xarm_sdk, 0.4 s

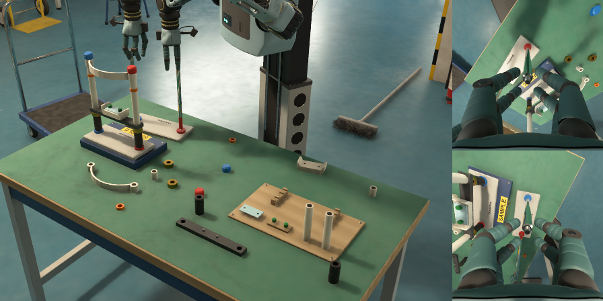R 428 -179 1027, 1 0 -100, -72 -69 0, 21, tips 18 -19 131, 19 18 131, -19 18 131, -19 -19 131. L 350 -33 1027, 1 0 -100, 36 93 0, 21, tips 19 18 131, 19 -19 131, -19 -18 131, -19 18 131. Base. Camera 1052 1641 1787, -41 -75 -52, -88 48 0
right.set_servo_cartesian([427.5, -179.1, 1026.8, -179.7, -0.1, -46.0])
right.set_gripper_position(158)
right.move_thumb(18.1, -18.5, 131.1)
right.move_index(18.6, 18.5, 131.0)
right.move_middle(-18.6, 18.4, 130.7)
right.move_ring(-18.6, -18.5, 130.9)
left.set_servo_cartesian([350.2, -32.8, 1027.0, -179.9, 0.4, 159.1])
left.set_gripper_position(157)
left.move_thumb(19.1, 18.2, 131.3)
left.move_index(18.6, -18.6, 130.7)
left.move_middle(-18.6, -18.1, 131.0)
left.move_ring(-18.6, 18.1, 131.1)
base.move(0.0, 0.0, 0.0)

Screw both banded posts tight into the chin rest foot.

right.set_servo_cartesian([427.6, -178.5, 1026.7, -179.8, 0.0, -47.2])
right.set_gripper_position(79)
right.move_thumb(19.1, -13.5, 131.1)
right.move_index(18.6, 13.5, 131.0)
right.move_middle(-18.6, 14.4, 130.7)
right.move_ring(-18.6, -14.5, 130.9)
left.set_servo_cartesian([349.6, -33.1, 1026.6, -180.0, 0.1, 157.6])
left.set_gripper_position(80)
left.move_thumb(18.1, 12.2, 131.3)
left.move_index(18.6, -14.6, 130.8)
left.move_middle(-18.6, -13.1, 131.0)
left.move_ring(-18.6, 13.1, 131.1)
base.move(-0.1, 0.2, 0.0)
